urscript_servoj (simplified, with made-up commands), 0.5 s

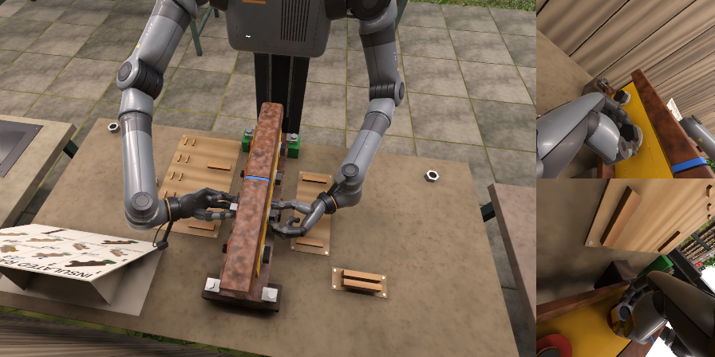R joints 48 34 -46 56 127 -95 140, 552 -60 113, 1 100 0, -83 1 -56, 30, tips 17 22 124, 25 68 125, 6 70 125, -14 43 57. L joints 4 29 -19 97 106 -33 18, 554 63 116, 0 -100 -1, -99 0 17, 28, tips 19 -23 123, 25 -68 124, 6 -68 124, -14 -43 57. Torso joints 697. Base. Camera 840 87 795, -51 -8 -86, -15 99 0
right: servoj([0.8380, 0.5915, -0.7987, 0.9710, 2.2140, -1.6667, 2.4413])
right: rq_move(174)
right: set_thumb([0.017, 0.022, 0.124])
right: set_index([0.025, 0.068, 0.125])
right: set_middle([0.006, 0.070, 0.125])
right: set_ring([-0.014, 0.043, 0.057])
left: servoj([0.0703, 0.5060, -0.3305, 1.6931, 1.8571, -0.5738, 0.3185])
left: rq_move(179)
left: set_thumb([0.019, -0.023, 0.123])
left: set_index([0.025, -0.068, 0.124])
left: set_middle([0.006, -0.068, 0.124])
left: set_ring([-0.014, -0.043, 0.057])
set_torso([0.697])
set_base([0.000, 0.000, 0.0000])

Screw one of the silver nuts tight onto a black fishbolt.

right: servoj([0.7643, 0.6833, -0.7832, 1.1825, 2.1359, -1.5094, 2.3239])
right: rq_move(149)
right: set_thumb([0.017, 0.016, 0.124])
right: set_index([0.026, 0.073, 0.125])
right: set_middle([0.006, 0.076, 0.125])
right: set_ring([-0.013, 0.041, 0.057])
left: servoj([0.1399, 0.6820, -0.4915, 1.7722, 1.6925, -0.4798, 0.8266])
left: rq_move(156)
left: set_thumb([0.018, -0.017, 0.124])
left: set_index([0.026, -0.073, 0.124])
left: set_middle([0.006, -0.073, 0.125])
left: set_ring([-0.013, -0.043, 0.056])
set_base([0.000, 0.000, 0.0004])
